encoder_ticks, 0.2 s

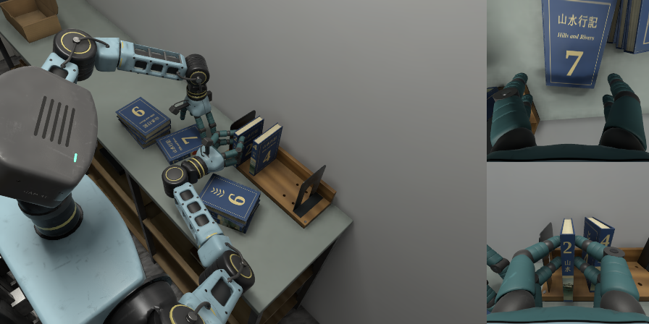R joints 42 -9 -82 71 130 77 2, 559 128 937, 100 1 0, 1 -100 0, 13, tips 18 -15 130, 19 15 130, -19 15 130, -19 -15 130. L joints 102 44 -121 79 -77 70 113, 547 293 871, 0 0 -100, 12 99 0, 112, tips 19 65 131, 19 -66 131, -19 -66 131, -19 66 131. Torso joints 675. Base. Camera 34 -370 1748, 47 41 -78, 72 -69 7
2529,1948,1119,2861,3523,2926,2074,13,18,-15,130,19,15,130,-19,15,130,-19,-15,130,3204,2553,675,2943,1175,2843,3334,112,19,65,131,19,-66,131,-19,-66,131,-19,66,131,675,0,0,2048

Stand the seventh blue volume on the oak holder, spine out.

2528,1948,1118,2861,3524,2927,2073,0,18,-3,125,19,-5,121,-19,-5,121,-19,5,121,3181,2582,662,2975,1149,2807,3298,111,19,65,131,19,-66,131,-19,-66,131,-19,65,131,675,0,0,2048
